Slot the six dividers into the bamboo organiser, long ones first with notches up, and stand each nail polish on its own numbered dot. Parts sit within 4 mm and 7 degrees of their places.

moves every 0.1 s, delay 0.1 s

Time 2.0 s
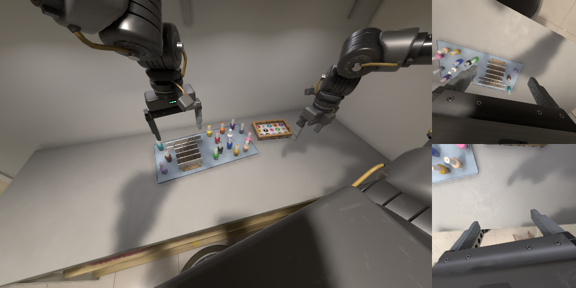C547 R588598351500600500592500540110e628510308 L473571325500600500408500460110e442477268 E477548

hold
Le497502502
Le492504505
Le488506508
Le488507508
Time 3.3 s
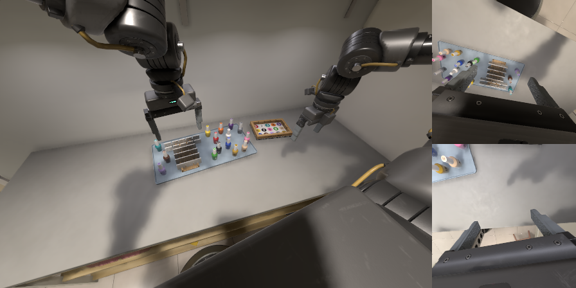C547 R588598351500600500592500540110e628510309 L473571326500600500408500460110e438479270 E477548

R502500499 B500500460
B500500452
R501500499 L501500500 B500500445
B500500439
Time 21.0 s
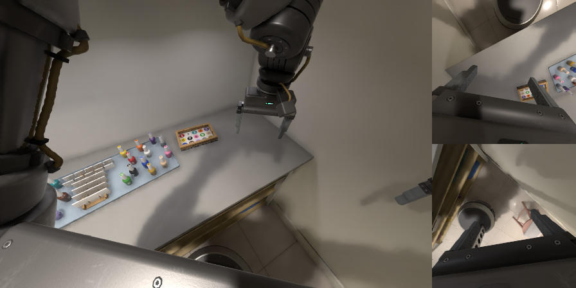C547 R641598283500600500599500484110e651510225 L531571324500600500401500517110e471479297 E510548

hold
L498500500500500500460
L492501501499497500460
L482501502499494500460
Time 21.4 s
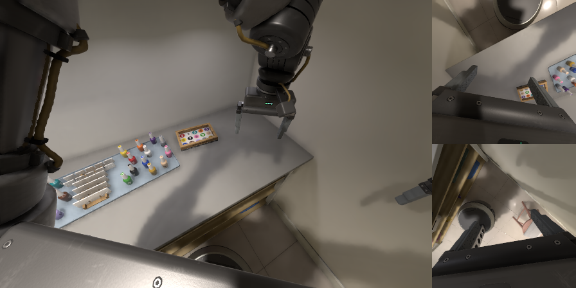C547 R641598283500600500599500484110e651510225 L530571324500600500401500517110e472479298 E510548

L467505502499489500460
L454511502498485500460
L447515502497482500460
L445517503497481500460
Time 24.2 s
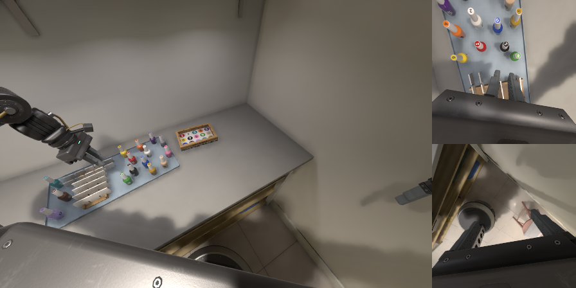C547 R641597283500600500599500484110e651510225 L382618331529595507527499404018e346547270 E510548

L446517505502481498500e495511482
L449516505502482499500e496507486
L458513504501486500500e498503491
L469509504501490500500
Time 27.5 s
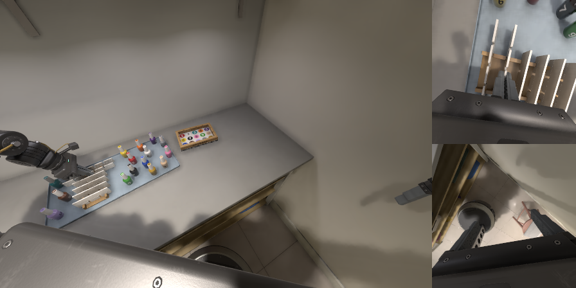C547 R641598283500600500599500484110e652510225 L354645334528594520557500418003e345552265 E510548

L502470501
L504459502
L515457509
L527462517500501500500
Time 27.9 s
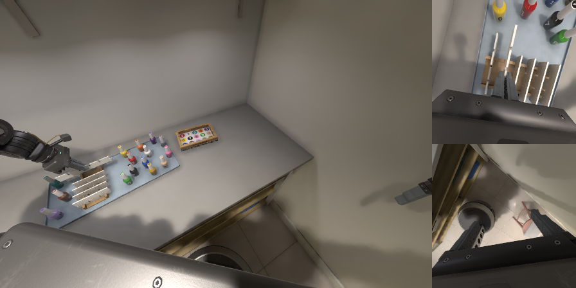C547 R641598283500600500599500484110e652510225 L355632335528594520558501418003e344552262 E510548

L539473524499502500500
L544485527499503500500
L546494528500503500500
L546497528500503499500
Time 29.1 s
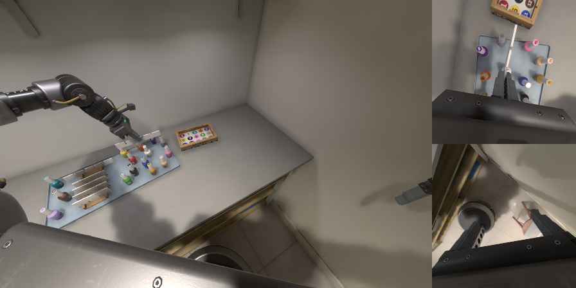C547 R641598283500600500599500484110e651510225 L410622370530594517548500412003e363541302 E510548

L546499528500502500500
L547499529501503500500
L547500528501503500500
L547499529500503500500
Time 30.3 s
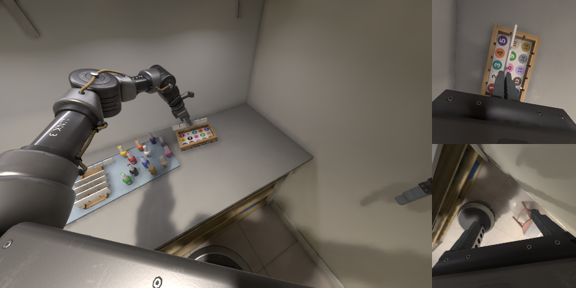C547 R641598283500600500599500484110e651510225 L466628404532594513539500408003e420546337 E510548

L504514504
L501508501500500500500
L500503501
L500502500
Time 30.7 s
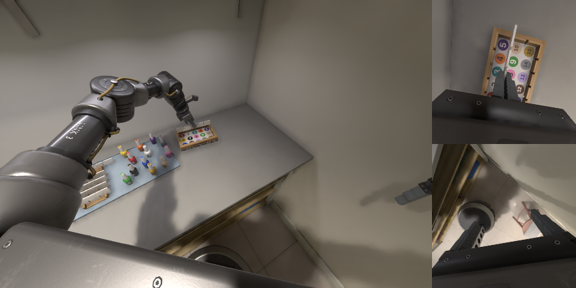C547 R641598283500600500599500484110e652510225 L469634406532594513539500408003e428551338 E510548

hold
L500501500
hold
hold
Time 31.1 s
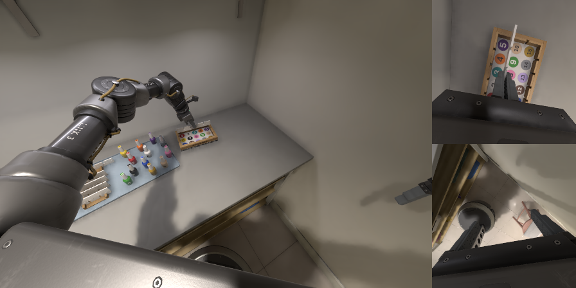C547 R641598283500600500599500484110e651510225 L469634406532594513539500408003e429551338 E510548

hold
L500507498
L501515496500501500500
L501518496
L501515499
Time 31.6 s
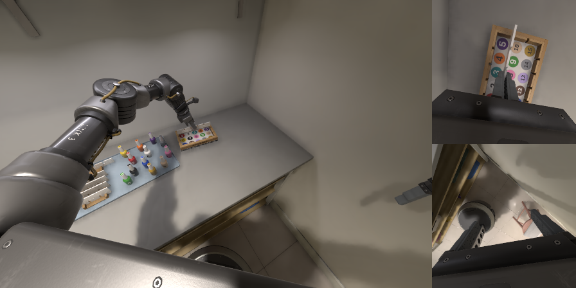C547 R641598283500600500599500484110e651510225 L469637405532594513538500408003e429553338 E510548

L500514500
L500514500
L500510500
L500507500
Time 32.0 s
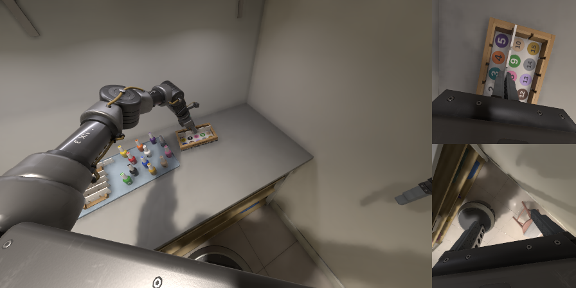C547 R641598283500600500599500484110e651510225 L469644405532594513538500407003e430557338 E510548

L500504500
hold
hold
hold
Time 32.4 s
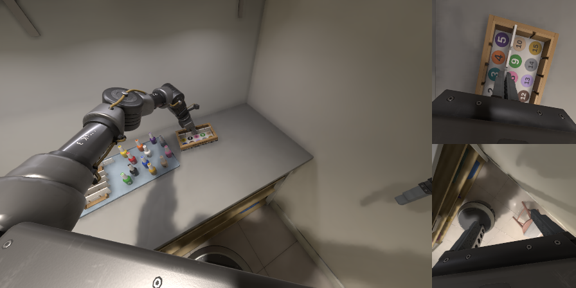C547 R641598283500600500599500484110e651510225 L469645405532594513538500407003e431559338 E510548

L500501499499500501515
hold
hold
hold
hold
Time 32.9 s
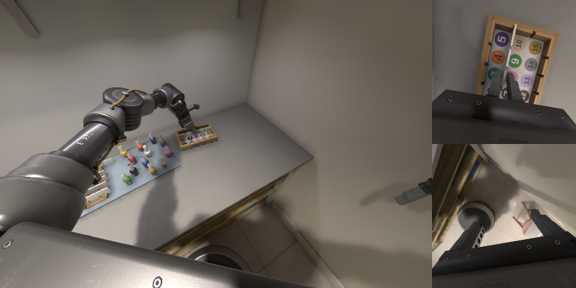C547 R641598283500600500599500484110e651510225 L469646405532594513538500407018e431559338 E510548

hold
L499495500
L499488501
L497478499
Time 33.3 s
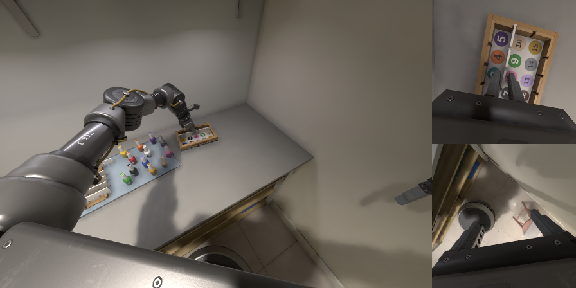C547 R641598283500600500599500484110e651510225 L469645405532594512538500407018e431558338 E510548

L492469495
L480467489500499500500
L466473482500498500500
L455483477500498500500
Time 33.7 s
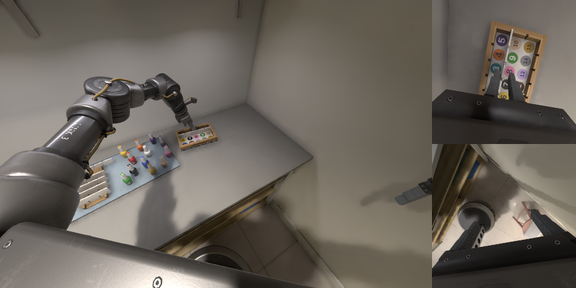C547 R641598283500600500599500484110e651510225 L465634403531594513538500408018e422550337 E510548

L451491475500498499500
L451497474500498499500
L451499474499497500500
L451499474499497500500
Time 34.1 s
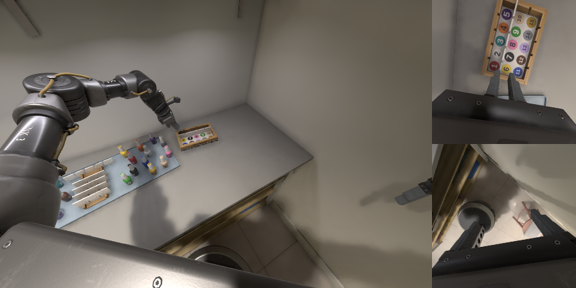C547 R641597283500600500599500484110e652510225 L446629393531594515541501409018e397546329 E510548

L451499474500497500500
L451500474500498500500
L450500474499498500500
L450500474499497500500
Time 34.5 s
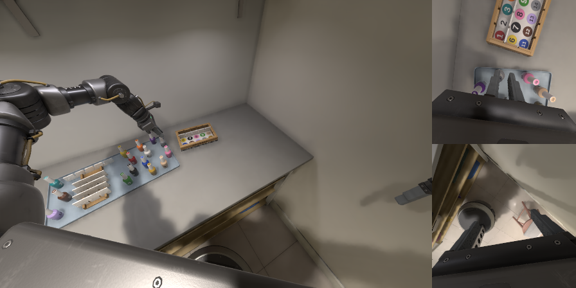C547 R641598283500600500599500484110e651510225 L426629382531594516545501411018e378545318 E510548

L451500474500497500500
L451499474500497500500
L451499474
L451499474499497500500e474498466
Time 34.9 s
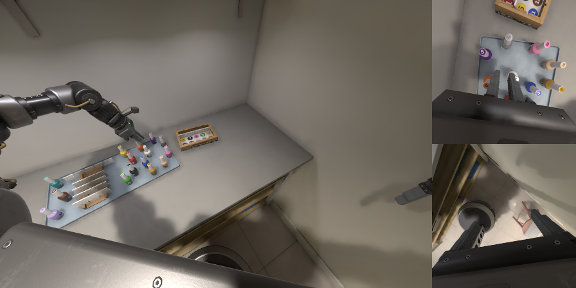C547 R641598283500600500599500484110e651510225 L405629371530594517549500413018e363546303 E510548

L450500474500497500500
L451500475500497500500
L451500474
L451499474500497500500
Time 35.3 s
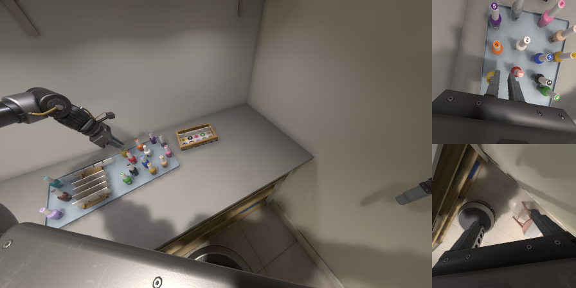C547 R641597283500600500599500484110e651510225 L385628360530594518552500415018e354546289 E510548

L451499474500497500500
L452499475500497501500
L452500476499498501500
L459500479499498500500
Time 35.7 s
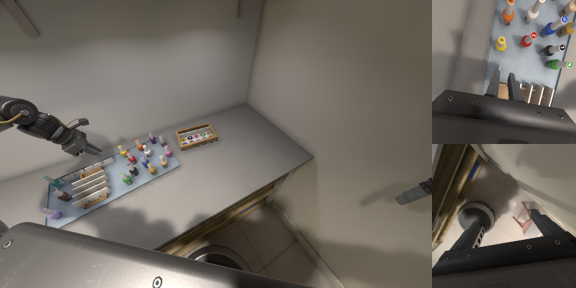C547 R641597283500600500599500484110e651510225 L364628349529594520556500417018e348548276 E510548

L470500484
L480500489
L489500494500499501500
L495500497
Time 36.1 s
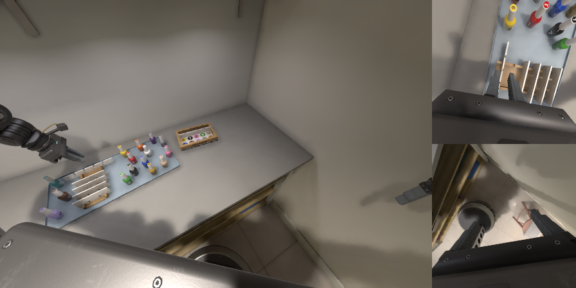C547 R641597283500600500599500484110e652510225 L351628342529594520557500418018e346549270 E510548

L499501499
hold
L500502501
L500501501
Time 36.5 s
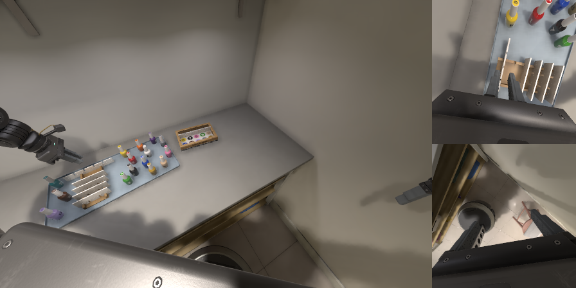C547 R641597283500600500599500484110e651510225 L349628341528594520558500418018e346550270 E510548

hold
hold
L500506500
L500514500
L500525501500501500500
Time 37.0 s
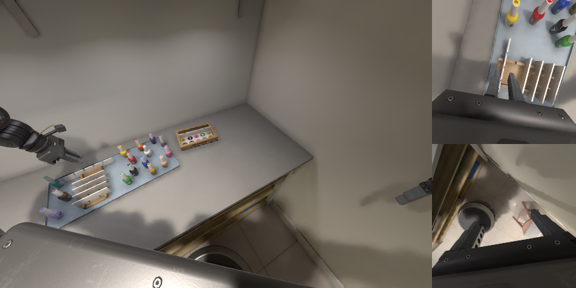C547 R641597283500600500599500484110e651510225 L349629342528594520558500418018e346550270 E510548

L499532501
L499531500
L500525500
L500516500
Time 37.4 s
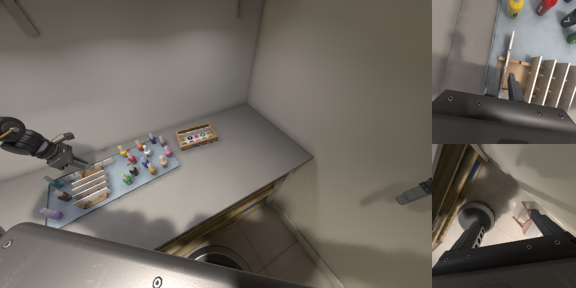C547 R641597283500600500599500484110e651510225 L349641342528594519557500418018e347551273 E510548

L500509499
hold
hold
hold
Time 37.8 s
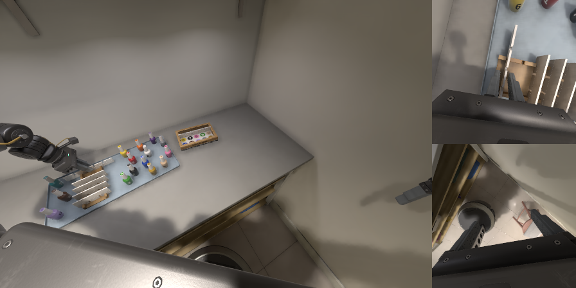C547 R641597283500600500599500484110e651510225 L349646342528594519557500418018e347552274 E510548

L500500500500500500482
hold
hold
hold
hold
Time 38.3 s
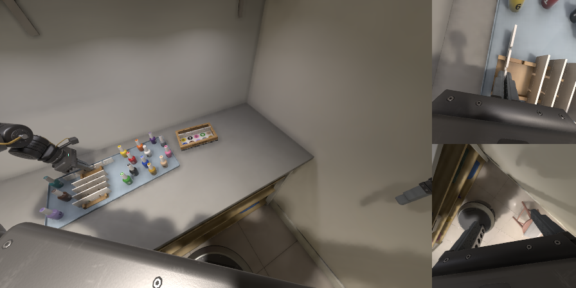C547 R641597283500600500599500484110e651510225 L349646342528594519557500418004e347552274 E510548

hold
L500495500
L500488500
L500475501
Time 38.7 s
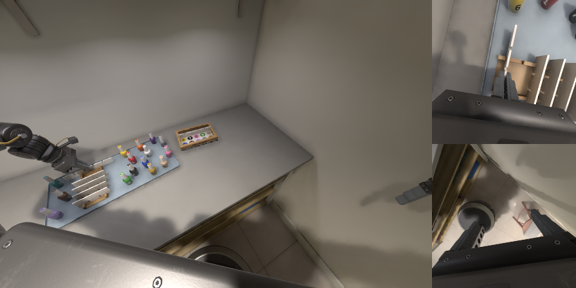C547 R641597283500600500599500484110e651510225 L349644342528594519557500418003e347552274 E510548

L500462500
L507454503
L518454507500501500500
L531462513
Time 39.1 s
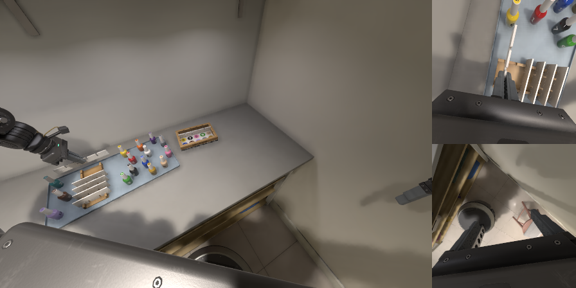C547 R641597283500600500599500484110e651510225 L351629343528594520557501418003e346550271 E510548

L542475518499502500500e505490513
L549488522499503499500e507488521
L552496523500503499500
L551501522500503500500
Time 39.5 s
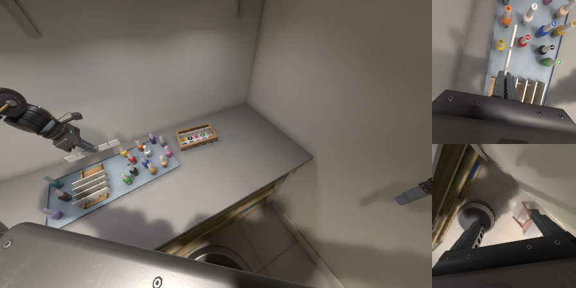C547 R641598283500600500599500484110e651510225 L368620350528594518554500416003e348546276 E510548

L551502521
L551501522500502499500
L551501522501503499500
L552502522501503500500
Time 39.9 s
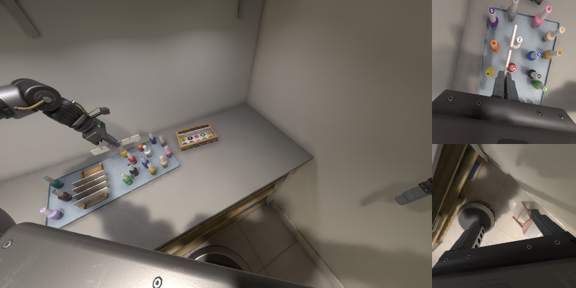C547 R641597283500600500599500484110e651510225 L387620358529594517552500415003e353544287 E510548

L551502522500503500500
L551501522500503500500
L551501522500503500500
L551502522500503500500e529495533
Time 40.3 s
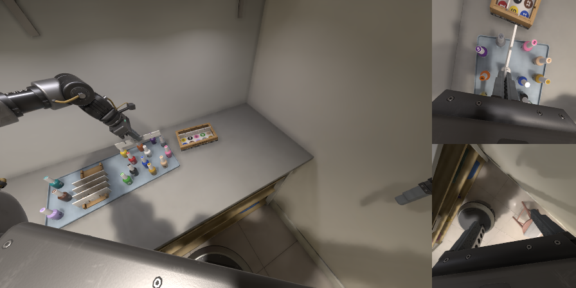C547 R641598283500600500599500484110e651510225 L411621369530594516548500412003e362542302 E510548

L551502522500503499500
L551501522
L551501522501503500500
L550501522501503500500
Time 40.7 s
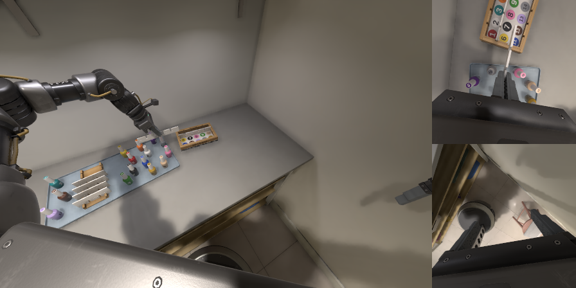C547 R641597283500600500599500484110e651510225 L432622378531594515545500411003e376541316 E510548

L551501522500503500500
L551502522500502500500
L550505521501502500500
L548510520501502500500
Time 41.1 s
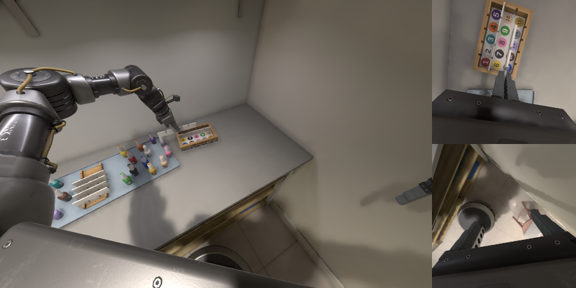C547 R641597283500600500599500484110e651510225 L453623387531594514541500409003e394542328 E510548

L545516520500502500500
L536520516500502500500
L524521511
L512516505
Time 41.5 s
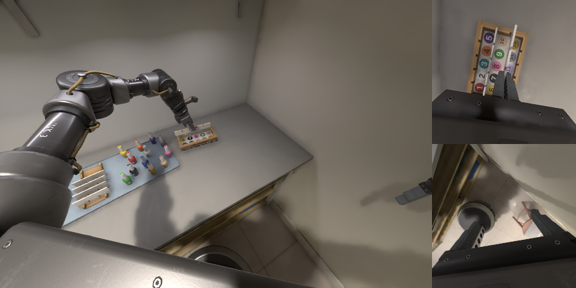C547 R641597283500600500599500484110e651510225 L470630395531594512538500408003e414546335 E510548

L505510502
L501505501
L500502500
L500501500
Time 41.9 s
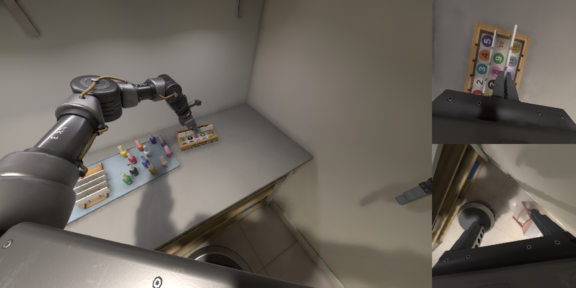C547 R641597283500600500599500484110e652510225 L473634396532594513538500408003e419550337 E510548

L500501500
hold
hold
L500507499
L500515499
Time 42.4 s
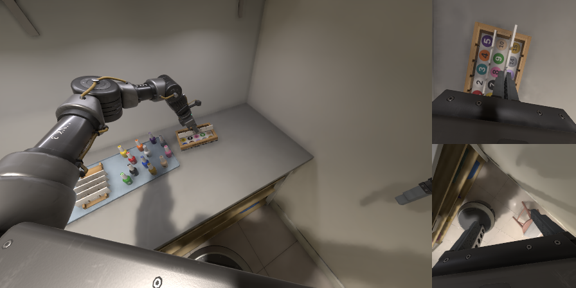C547 R641597283500600500599500484110e651510225 L473634396532594513538500408003e419550337 E510548

L500518500
L500515501
L500513500
L499513499
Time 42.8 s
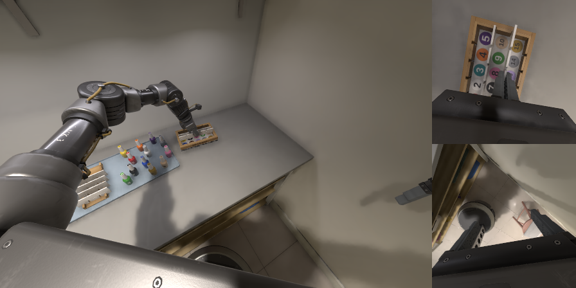C547 R641597283500600500599500484110e651510225 L473640396532594513538500408003e420554337 E510548

L500511500
L500507500
L500504500
hold
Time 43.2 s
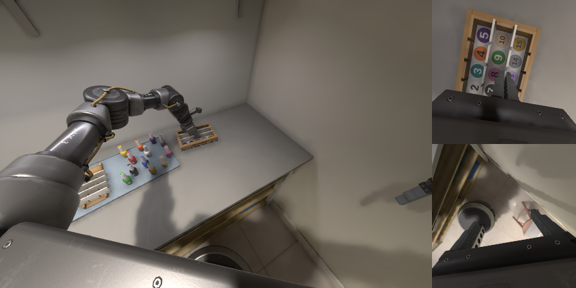C547 R641597283500600500599500484110e651510225 L473645396532594513538500408003e421557337 E510548

hold
hold
L500500500
hold
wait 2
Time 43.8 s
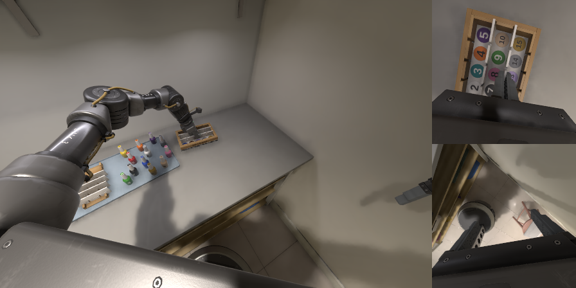C547 R641597283500600500599500484110e651510225 L473645396532594513538500408003e421557337 E510548

L500500500500500500515
hold
hold
hold
hold
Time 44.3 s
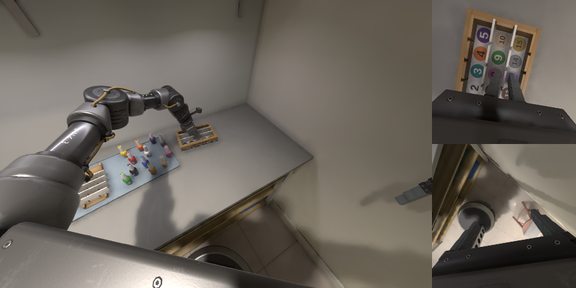C547 R641597283500600500599500484110e651510225 L473645396532594513538500408018e421557337 E510548

L500494500
L499487499
L495476497
L490468494
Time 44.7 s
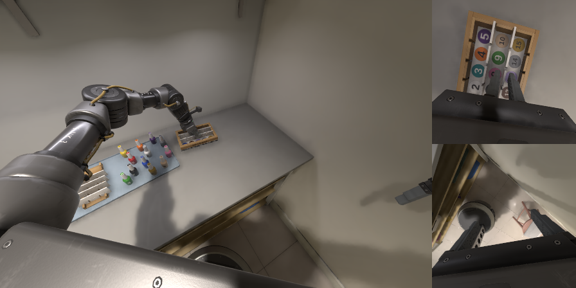C547 R641597283500600500599500484110e651510225 L473643396532594513538500408018e421555337 E510548

L478469487500499500500
L465475479500498500500
L456485474500498500500
L453492473500498500500
